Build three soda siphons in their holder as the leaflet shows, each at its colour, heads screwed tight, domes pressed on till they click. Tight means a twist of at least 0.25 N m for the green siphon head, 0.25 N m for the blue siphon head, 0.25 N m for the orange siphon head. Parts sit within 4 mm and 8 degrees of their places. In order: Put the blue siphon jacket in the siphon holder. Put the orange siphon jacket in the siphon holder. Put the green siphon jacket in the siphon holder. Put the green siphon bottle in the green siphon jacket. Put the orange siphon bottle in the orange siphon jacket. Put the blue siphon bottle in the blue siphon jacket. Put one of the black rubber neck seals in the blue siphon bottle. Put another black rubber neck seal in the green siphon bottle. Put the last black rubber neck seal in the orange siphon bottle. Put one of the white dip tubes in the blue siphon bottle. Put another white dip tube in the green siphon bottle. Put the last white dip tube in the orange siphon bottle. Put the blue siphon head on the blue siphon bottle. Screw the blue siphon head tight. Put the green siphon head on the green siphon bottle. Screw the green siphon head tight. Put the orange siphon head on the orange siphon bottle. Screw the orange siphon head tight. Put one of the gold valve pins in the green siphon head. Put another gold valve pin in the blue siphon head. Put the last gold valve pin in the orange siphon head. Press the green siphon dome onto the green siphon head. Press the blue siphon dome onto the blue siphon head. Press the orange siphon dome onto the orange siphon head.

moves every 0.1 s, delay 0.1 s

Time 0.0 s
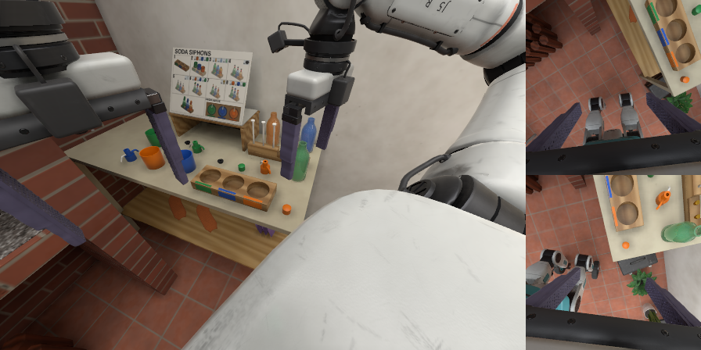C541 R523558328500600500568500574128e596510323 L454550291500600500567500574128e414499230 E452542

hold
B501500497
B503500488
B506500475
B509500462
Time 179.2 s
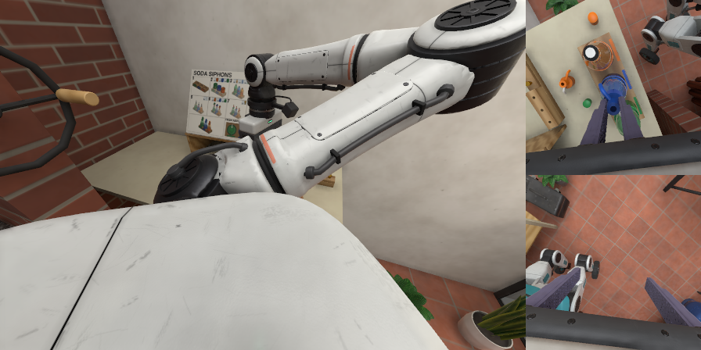C537 R564560152500600500519500402128e516511097 L499581361500600500429499430022e550502306 E579538

L500505501500535500500
L501506500500527500500
L503508500500521500500
L504510499500519500500
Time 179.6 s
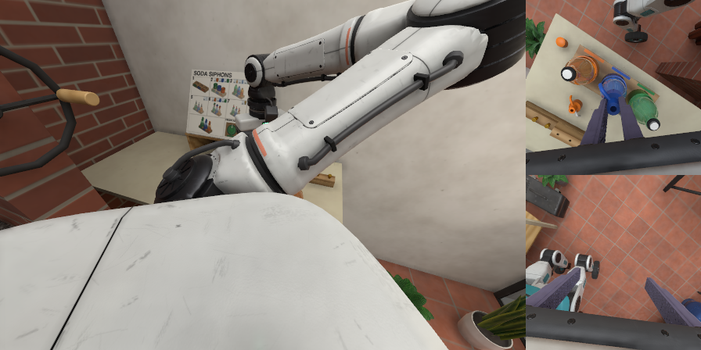C537 R564560152500600500519500402128e516511097 L500581361500600500406500467022e547497305 E579538

L505512499499518500500
L505513499499517500500
L505515498499517500500
L504515498499517499500
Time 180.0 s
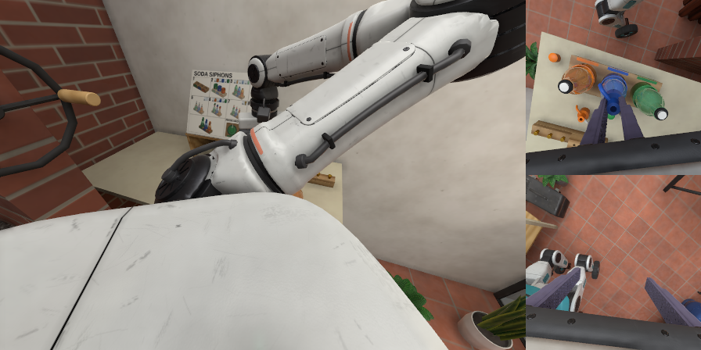C537 R564560152500600500519500402128e516512098 L501581361499600501400499495023e547495303 E579538

L504514498499518499500
L504514499499518499500
L504514499499518499500
L503514499499517499500
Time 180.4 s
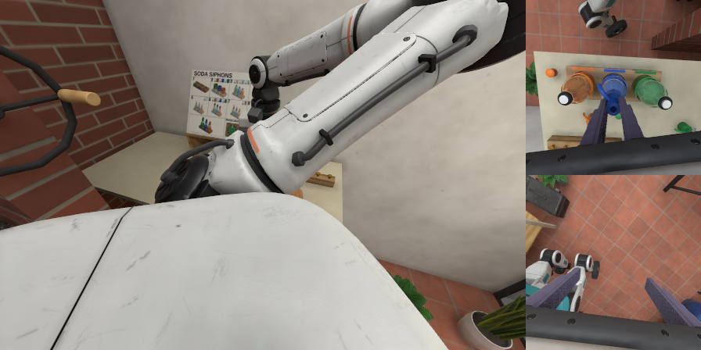C537 R564560152500600500519500402128e516512098 L501581361498600501402498519023e545492303 E579538

L503514499499517499500
L503514499498518499500
L503514499498517499500
L503514499499515499500
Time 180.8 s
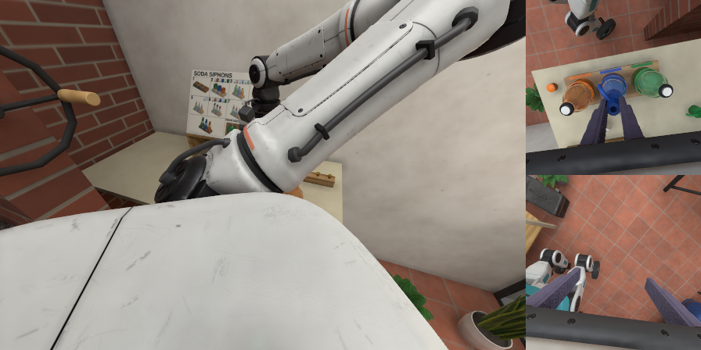C537 R564560152500600500519500402128e516511098 L501581361498600501409498542022e543490303 E579538

L504514499499512499500
L504514499499507499500
hold
L503514499
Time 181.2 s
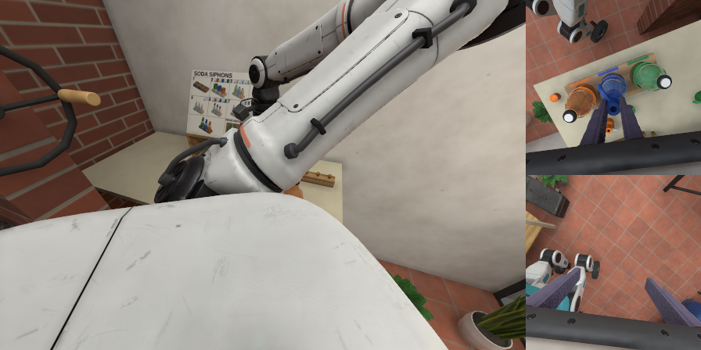C537 R564560152500600500519500402128e516511098 L501581361499600501415498552022e542489302 E579538

hold
L503513499499502499500
L502510498499505499500
L500507498499508499500
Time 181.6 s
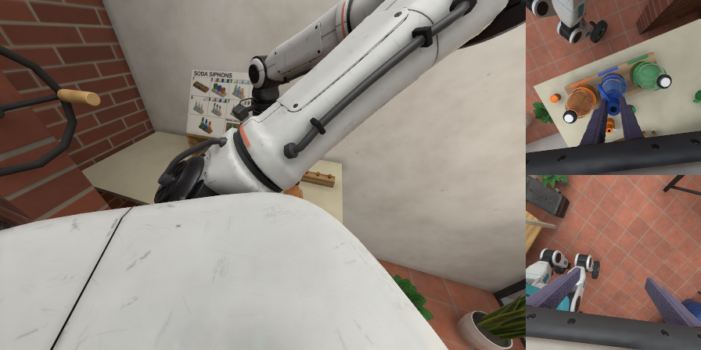C537 R564560152500600500519500402128e516511098 L501581360499600501416498555022e542488302 E579538

L499504498499510499500e492491502
L498501499499512499500
L497500500499512500500
L498499500499511500500
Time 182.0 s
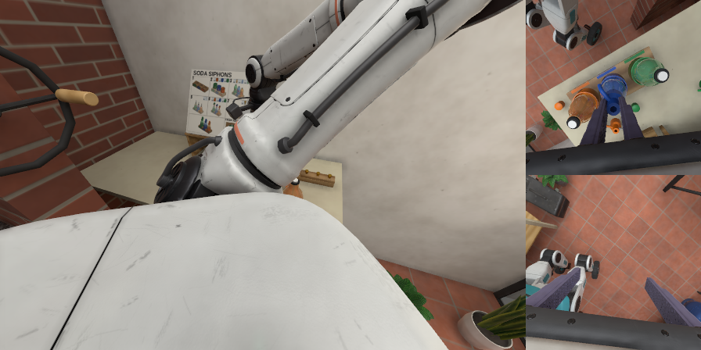C537 R564560152500600500519500402128e516511097 L500581360500600500426500568022e538485302 E579538

L499499500500510500500
L499500500500508500500
L500500500500504500500
L500500500
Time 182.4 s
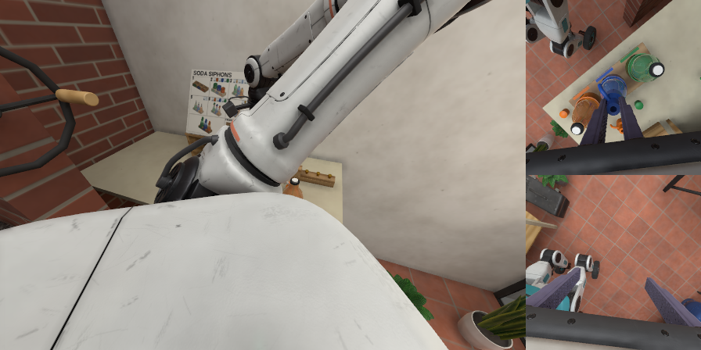C537 R564560152500600500519500402128e516511097 L500582360500600500435500576022e537483302 E579538

hold
hold
L500500500500500500514
L500500500500500500512
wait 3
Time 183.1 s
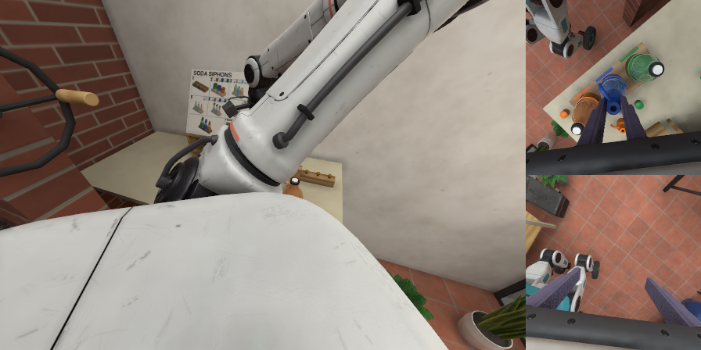C537 R564560152500600500519500402128e516511097 L500581360500600500435500576036e537483302 E579538

hold
L500495500
L500485500
L499474501500502501500
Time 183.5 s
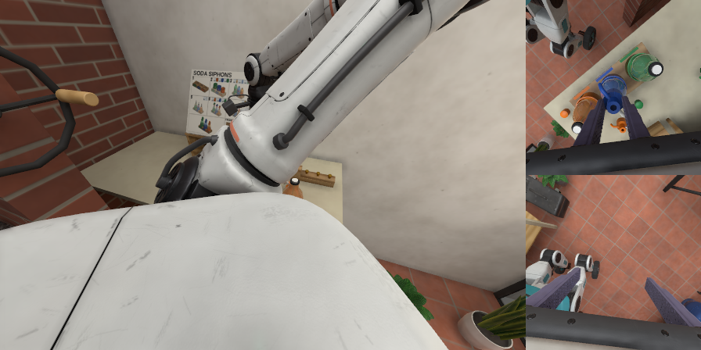C537 R564560152500600500519500402128e516511097 L500580360500600500435500576034e537483302 E579538

L497465503500505501500
L492468508499508501510
L485481516498511501500
L478500524498513502500
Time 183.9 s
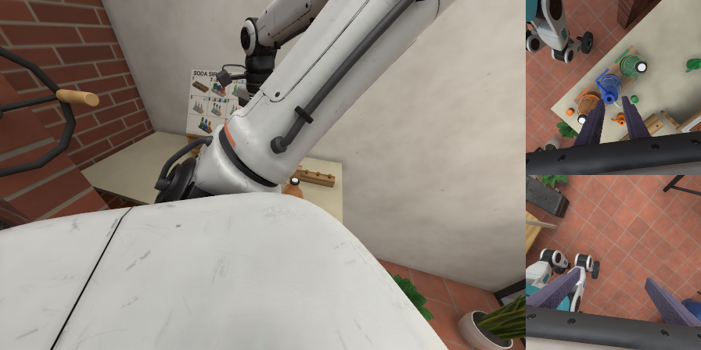C537 R564560152500600500519500402128e516511097 L496566364498600499444500583034e532479301 E579538

L472516532499515502500
L468525536499516503500
L466528538499517503500
L465529539500518503500
